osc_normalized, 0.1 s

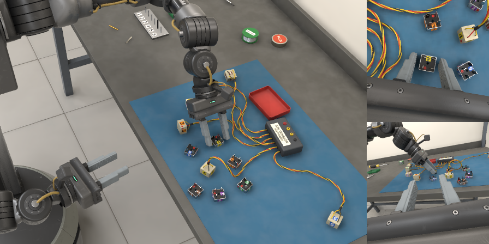R 466 317 101, -14 99 1, 99 14 5, 43. L 440 609 18, 58 0 -82, 0 -100 0, 43. Camera 1160 91 1061, -58 33 -75, 46 89 4

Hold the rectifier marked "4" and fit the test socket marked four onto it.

[0.000, 0.000, 0.000, 0.000, 0.000, 0.000, 0.23, 0.000, 0.000, 0.000, 0.000, 0.000, 0.000, 0.23]
